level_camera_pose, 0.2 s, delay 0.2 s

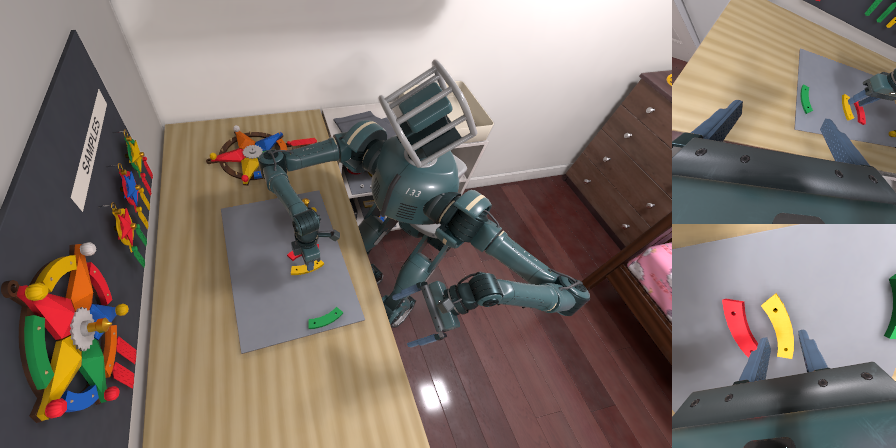R -41 1013 594, 1 100 1, 36 0 -93, 40. L 218 864 344, -76 64 -10, -24 -13 96, 110. Base. Camera 1077, 4 81 59, 100 -5 0
R490753398501600501536500407040 L554716336424564490476487596110 B500500500

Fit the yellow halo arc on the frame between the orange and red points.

R490761399
